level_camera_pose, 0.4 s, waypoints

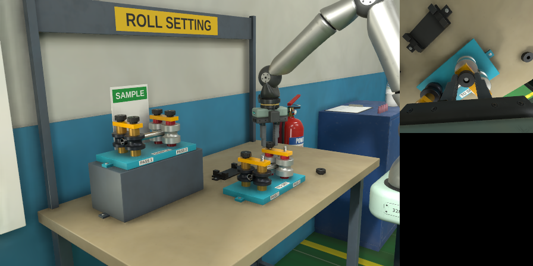R 231 287 1193, 0 100 0, 97 0 23, 32. Base. Camera 1272, -1 20 98, 100 3 0
R558572548500600500597500523032 B500500500

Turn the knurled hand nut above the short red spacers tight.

R558572548500600500575500434001 B499500500
